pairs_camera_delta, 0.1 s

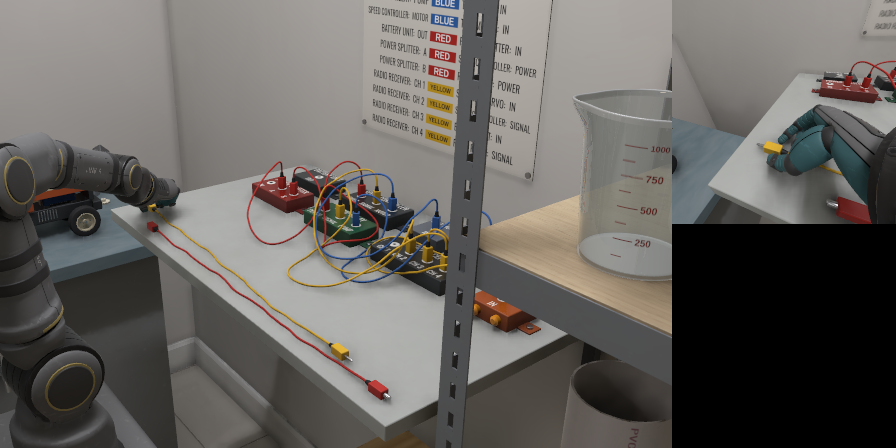R -342 -34 1366, -40 43 81, 82 -23 53, 10, tips 13 24 104, 12 56 105, 5 37 62. Base. Camera 511, 0 -92 -39

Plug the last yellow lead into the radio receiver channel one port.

position x=+0 y=+1 z=+1 rotation rx=-0.1 ry=+0.0 rz=+0.0 grip=-1 thumb thumb_x=+0 thumb_y=+1 thumb_z=+0 index index_x=+0 index_y=+0 index_z=+0 middle middle_x=+0 middle_y=+0 middle_z=+0 | base forward=+0 left=+0 turn_left=+0.0
